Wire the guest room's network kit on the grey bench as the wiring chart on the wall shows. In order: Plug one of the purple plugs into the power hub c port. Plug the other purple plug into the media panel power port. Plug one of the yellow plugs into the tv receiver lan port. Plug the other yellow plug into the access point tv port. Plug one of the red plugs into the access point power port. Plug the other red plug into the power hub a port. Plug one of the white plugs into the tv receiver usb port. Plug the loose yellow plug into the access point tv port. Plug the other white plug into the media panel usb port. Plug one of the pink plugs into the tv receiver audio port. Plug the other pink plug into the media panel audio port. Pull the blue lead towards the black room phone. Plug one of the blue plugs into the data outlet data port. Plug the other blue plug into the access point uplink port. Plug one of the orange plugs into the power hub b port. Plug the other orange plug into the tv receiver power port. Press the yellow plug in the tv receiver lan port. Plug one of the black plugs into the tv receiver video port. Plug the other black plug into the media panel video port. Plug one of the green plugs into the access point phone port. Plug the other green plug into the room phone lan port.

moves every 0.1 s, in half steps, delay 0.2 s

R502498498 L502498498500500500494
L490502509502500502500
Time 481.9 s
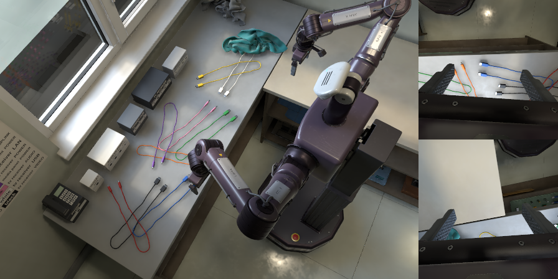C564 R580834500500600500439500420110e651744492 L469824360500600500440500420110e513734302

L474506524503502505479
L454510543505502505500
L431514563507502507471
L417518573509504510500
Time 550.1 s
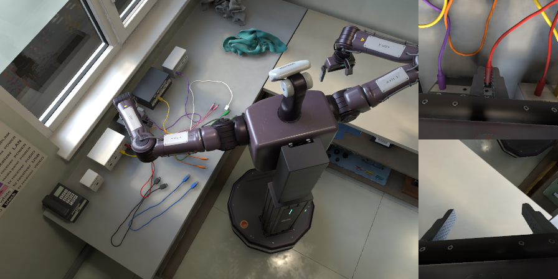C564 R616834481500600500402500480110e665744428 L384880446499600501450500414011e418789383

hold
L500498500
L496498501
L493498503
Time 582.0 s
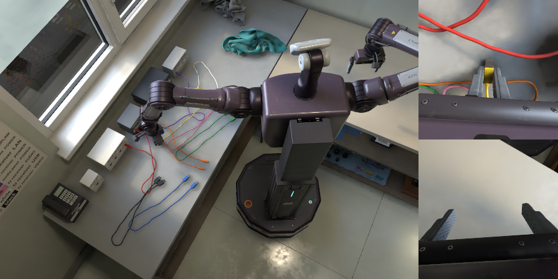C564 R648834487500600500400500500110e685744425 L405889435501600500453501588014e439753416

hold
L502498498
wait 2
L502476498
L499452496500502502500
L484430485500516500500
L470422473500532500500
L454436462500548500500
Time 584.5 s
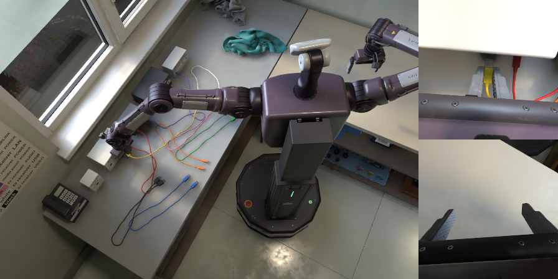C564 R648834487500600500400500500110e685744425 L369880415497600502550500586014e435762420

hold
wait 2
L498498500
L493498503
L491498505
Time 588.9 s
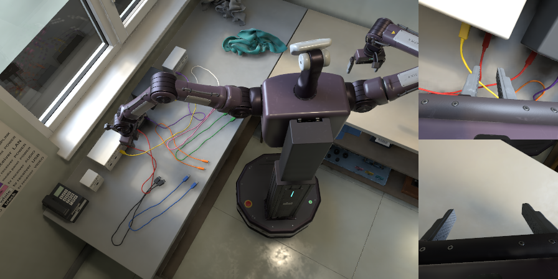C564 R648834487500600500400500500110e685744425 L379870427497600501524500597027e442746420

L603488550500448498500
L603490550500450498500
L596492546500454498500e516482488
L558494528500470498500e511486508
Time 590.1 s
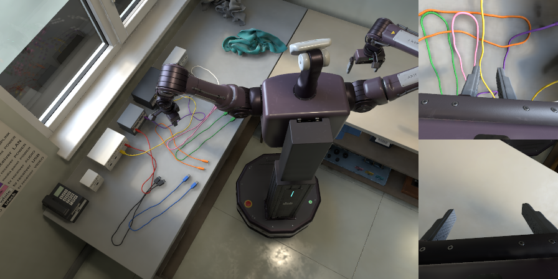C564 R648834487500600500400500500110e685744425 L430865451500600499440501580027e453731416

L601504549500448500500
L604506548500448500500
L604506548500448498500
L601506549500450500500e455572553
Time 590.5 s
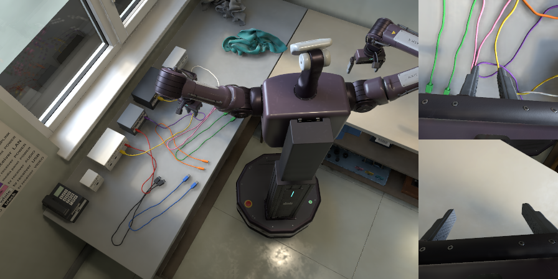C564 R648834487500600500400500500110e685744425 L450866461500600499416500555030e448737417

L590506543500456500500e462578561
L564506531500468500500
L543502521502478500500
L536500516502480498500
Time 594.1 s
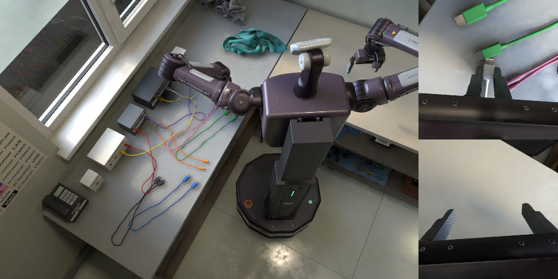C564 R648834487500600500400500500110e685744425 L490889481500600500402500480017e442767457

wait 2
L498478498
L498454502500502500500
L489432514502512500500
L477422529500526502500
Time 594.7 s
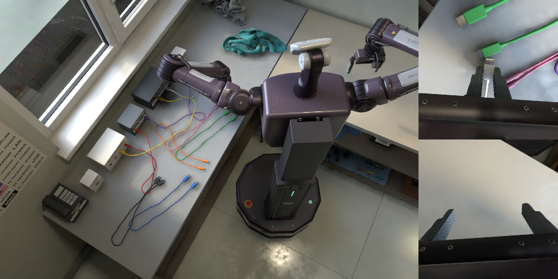C564 R648834487500600500400500500110e685744425 L490886481501600500402501481016e442766455

L464434549500542502500
L453452565500556500500
L447462574500562502500
L444468578500566502500
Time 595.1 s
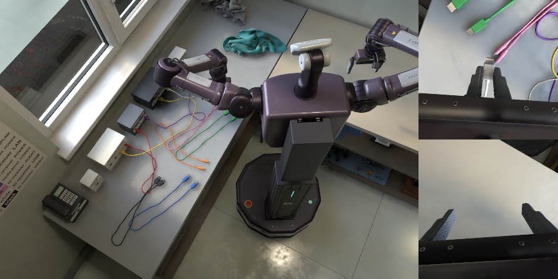C564 R648834487500600500400500500110e685744425 L484871490500600501400500505016e440761447

L444474578500568500500
L445480574502566500500
L450484569502560502500
L458488560502552502500
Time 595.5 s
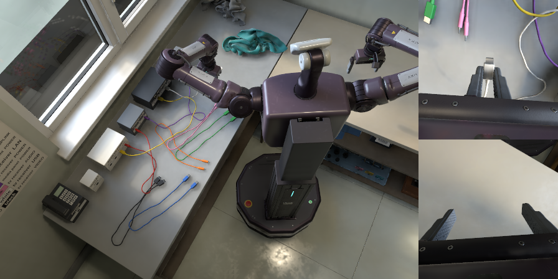C564 R648834487500600500400500500110e685744425 L472865508501600500415501553016e444755451

L470492544502538500500
L481496527502524500500
L490496511
L498498500500502500500
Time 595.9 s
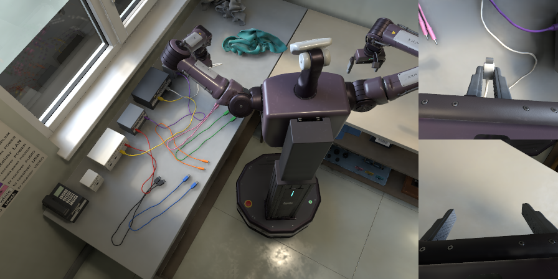C564 R648834487500600500400500500110e685744425 L464863520500600500439500579016e449751458

hold
hold
B500500499
B500500489
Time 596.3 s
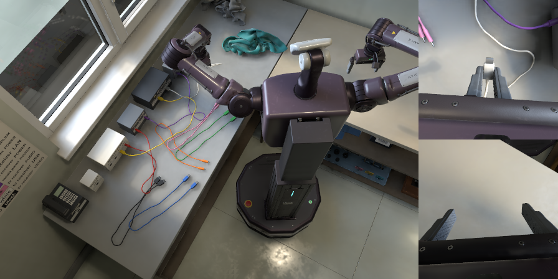C564 R648834487500600500400500500110e685744425 L464863521500600501441500581016e450751459

B500501472
B500502455
B500502446
L500498498 B500501447
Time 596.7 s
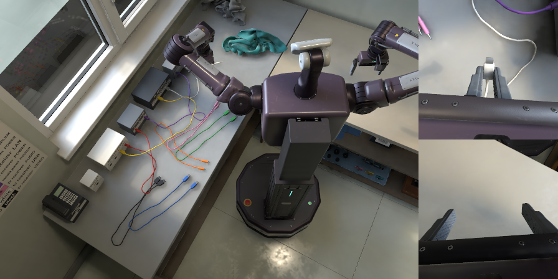C564 R652834482500600500400500506110e685744420 L470863527500600501446500584016e452751463

B500501456
B500501471
hold
hold
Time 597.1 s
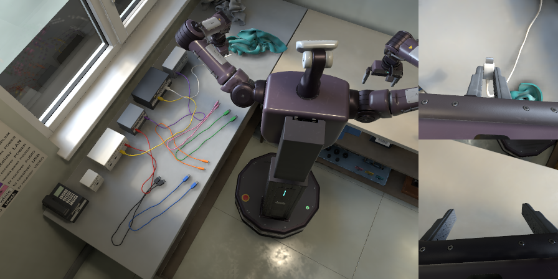C564 R662834469500600500402500520110e686744401 L487863538500600500458500591016e462751480

hold
hold
hold
L486502498500510500500
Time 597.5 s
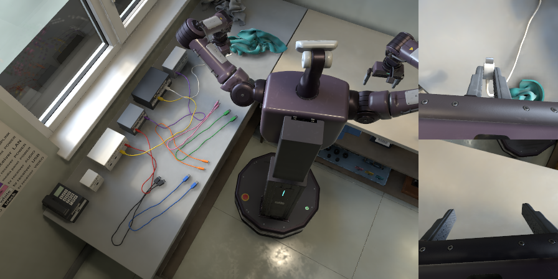C564 R662834467500600500402500522110e686744399 L489863540500600501459500591016e463751482

L468506499500522500500
L443510499500538500500
L421516499500554500500
L407518501500562502500
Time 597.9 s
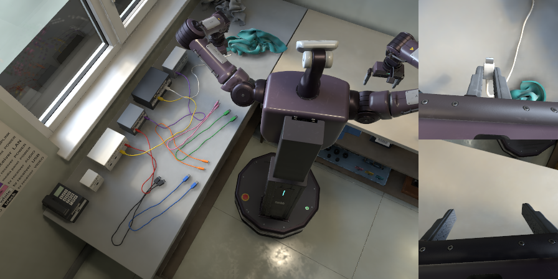C564 R663834467500600500402500522110e686744399 L486864540500600500467500594016e463751481

L401520500502568502500
L398522501502570502500
L400524502502566502500
L416534508502548502500
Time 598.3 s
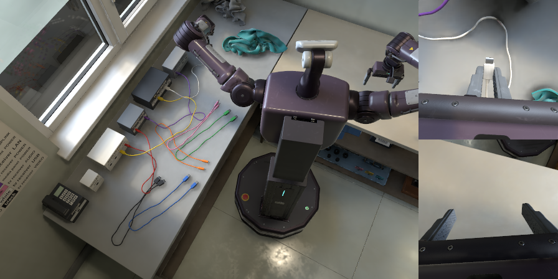C564 R662834467500600500402500522110e686744399 L464869541500600500519500598016e461751480

L433542513502530502500
L455540515502516502500
L474530512
L487514504
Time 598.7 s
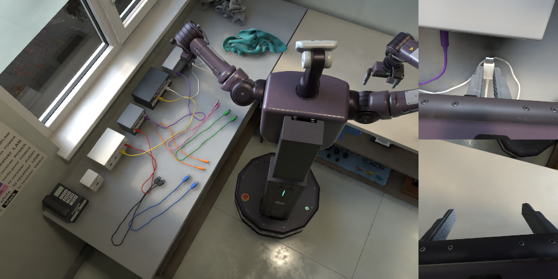C564 R662834467500600500402500522110e686744399 L446877543499600501550500587016e461756483

hold
hold
hold
hold
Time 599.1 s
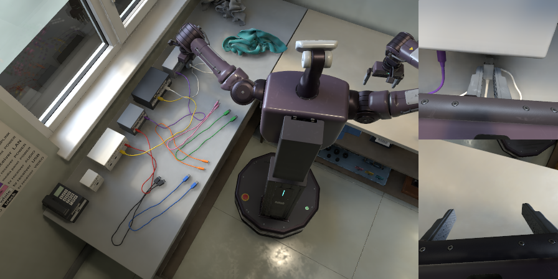C564 R662834467500600500402500522110e686744399 L444880545498600501550500586016e462760486

hold
L502498498
L504496499
hold
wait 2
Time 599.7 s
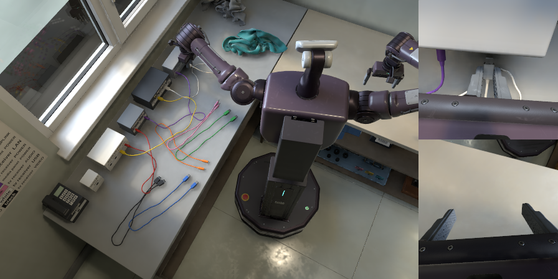C564 R662834467500600500402500522110e686744399 L444880545498600501550500586016e462760486

L498498500
L494498501
L491498503
L489500502
L490500500
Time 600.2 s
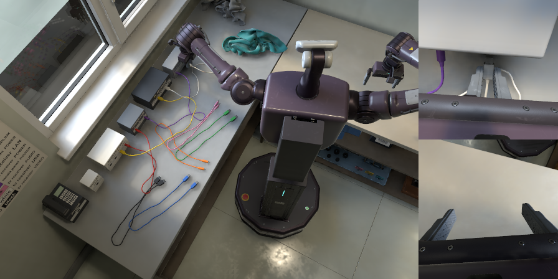C564 R662834467500600500402500522110e686744399 L444880545498600501550500586016e462760486

L489498502
L489498504
L491498503500500502500
L491498503
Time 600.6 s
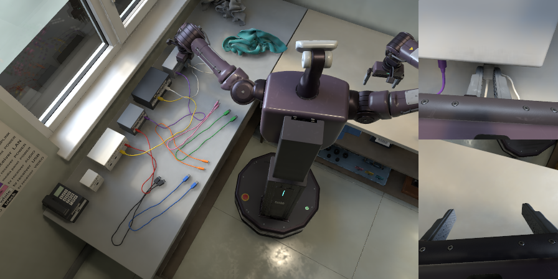C564 R662834467500600500402500522110e686744399 L441880546498600501550500586016e462762487

L491498503502500502500
L489498504
L487498506
L483498507503500505500
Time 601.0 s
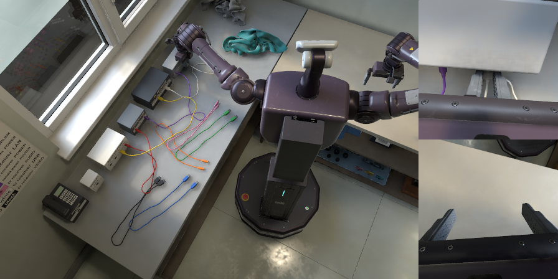C564 R663834467500600500402500522110e686744399 L440880547498600501550500586016e463763487

L480498509
L480498509
L489498504
L496498501502498502500
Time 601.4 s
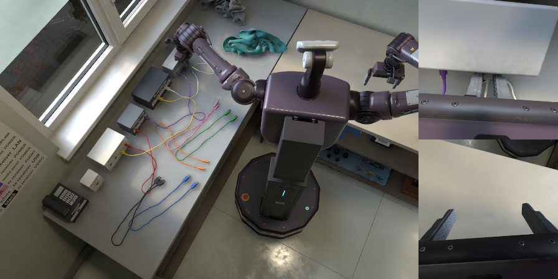C564 R663834467500600500402500522110e686744399 L439880548498600501551500586016e463764488

L500498498502498500500
L505498497500500500500
L505498495
hold
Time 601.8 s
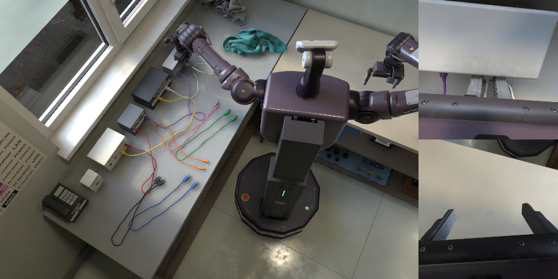C564 R663834467500600500402500522110e686744399 L438880548497600501550500586016e463763488

L505498495500498498500
hold
L503496496500500500500
hold
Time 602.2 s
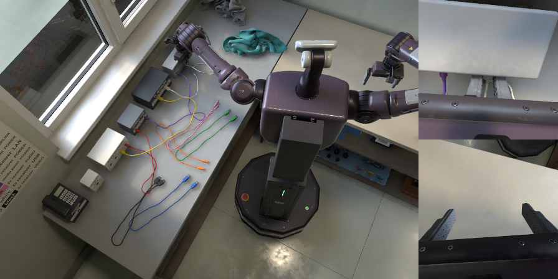C564 R662834467500600500402500522110e685744399 L438880548497600502550500586016e463763488

hold
hold
L502496498500500500510
L503496496500500500509
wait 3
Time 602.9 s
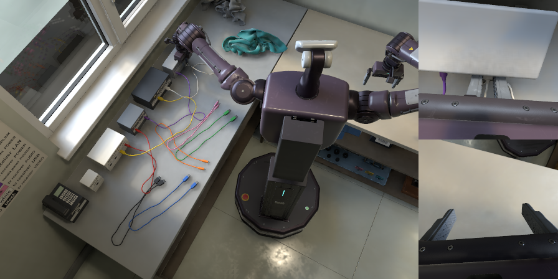C564 R662834467500600500402500522110e686744399 L438880548497600501550500586016e463763488

hold
L500498498
hold
hold
hold
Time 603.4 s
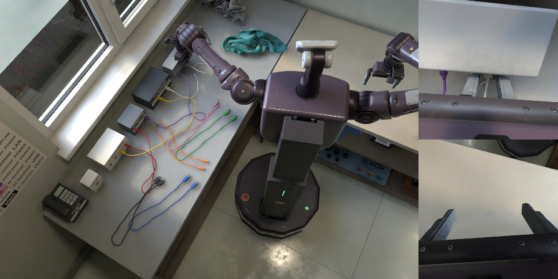C564 R662834467500600500402500522110e686744399 L438880548497600501550500586025e463763488

hold
hold
L501498496
L501498496500500498500
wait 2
L500494498
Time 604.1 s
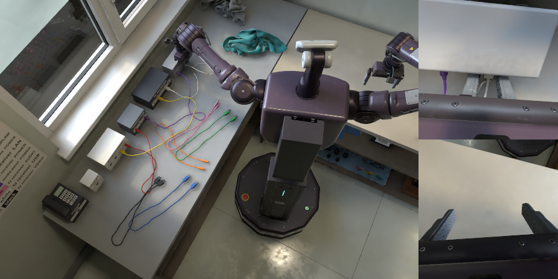C564 R662834467500600500402500522110e686744399 L438880548498600501550500586025e463763487

L503476494
L510458488500496500500
L526450464500476500500
L543452434498456498497
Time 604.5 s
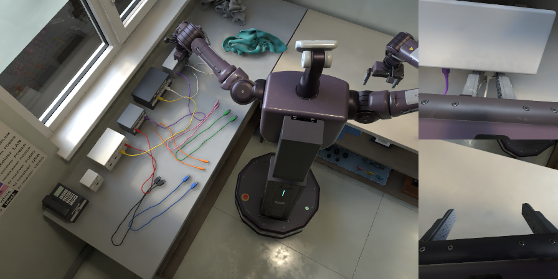C564 R662834467500600500402500522110e686744399 L439877547498600502550500587025e462761487

L555458414498444498500
L560468405498436498500
L563478401498432498500e461486416
L563486401498432498500e472488424
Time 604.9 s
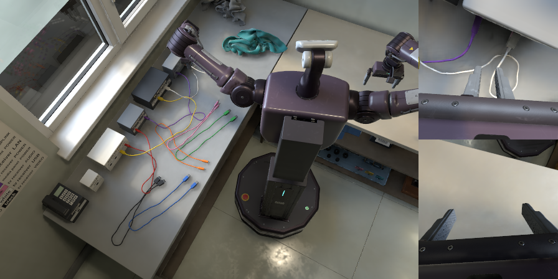C564 R662834467500600500402500522110e686744399 L448868533499600501517499599022e455752473

L563492399498432498500e481488432
L564498397498430500500e489486441
L563504399498430500500e496484453
L563510401498432498500
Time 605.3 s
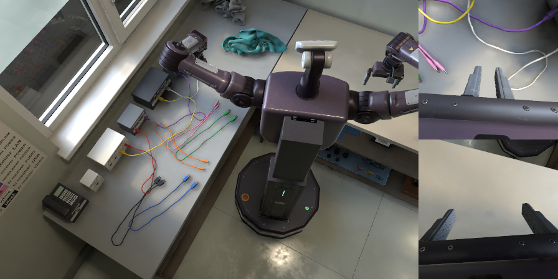C564 R662834467500600500402500522110e685744399 L462865511500600501465499594022e448749455

L558510410500438500500
L550510421500444500500
L536508441500458498500
L525506462500474498500
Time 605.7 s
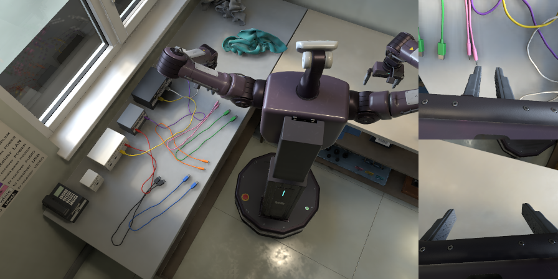C564 R663834467500600500402500522110e686744399 L475867490499600501425499566022e447746445

L511502482498488500500
L503500494
hold
hold
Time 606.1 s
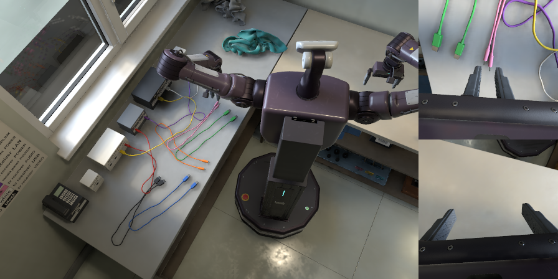C564 R663834467500600500402500522110e685744399 L479868483500600500414500552022e447745442

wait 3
L498500498
hold
hold
L503516509500500500496
L505536519500500500491
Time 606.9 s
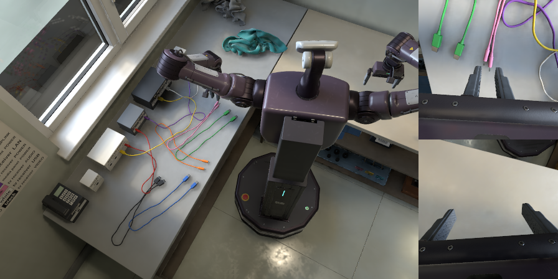C564 R663834467500600500402500522110e685744399 L479868483500600500414500552022e447745443

L506550525
L506558525
L504554515
L501544504502502500500
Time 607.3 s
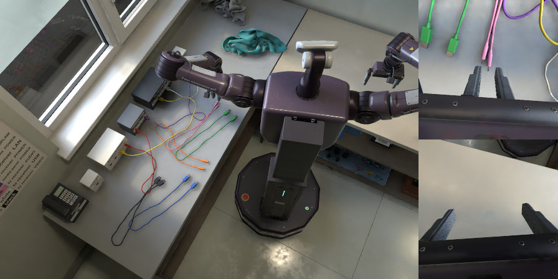C564 R663834467500600500402500522110e686744399 L480875487500600500415500552022e444754448

L500532498
L500520498
L496510501
L491504503
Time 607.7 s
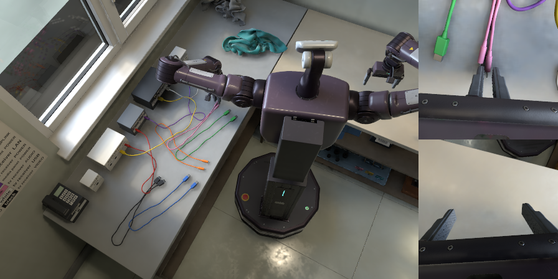C564 R662834467500600500402500522110e686744399 L481887489500600500415500553013e441765452

L491504503
L490506500
L491504494
L489502490
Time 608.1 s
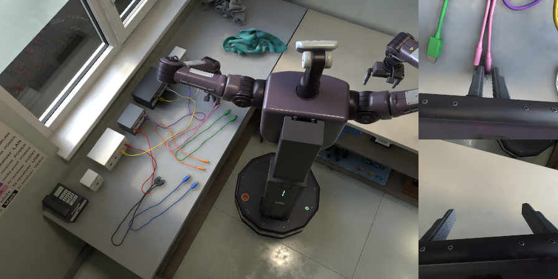C564 R663834467500600500402500522110e686744399 L479888490500600500415500553013e441767452

L490500488
L489498490
L495498493
hold
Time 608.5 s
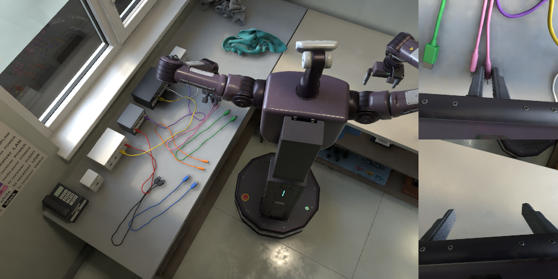C564 R662834467500600500402500522110e686744399 L477889489500600500415500553013e441765452

hold
L498498498500500500487
hold
L500500498
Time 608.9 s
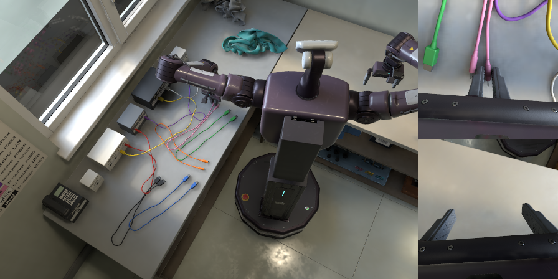C564 R662834467500600500402500522110e686744399 L476889488500600500415500553013e441764452

hold
hold
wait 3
L500478498
L496454499500496500500
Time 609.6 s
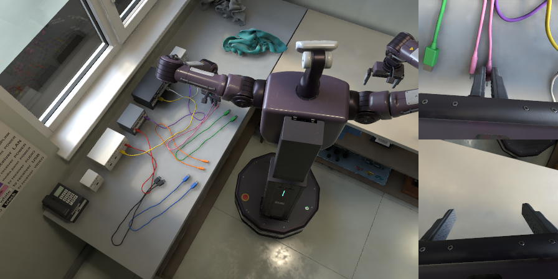C564 R663834467500600500402500522110e685744399 L476889488500600500415500553009e441764452

L480434501500482500500
L459428501500466500500
L441444502500450500500
L428466506500440498500
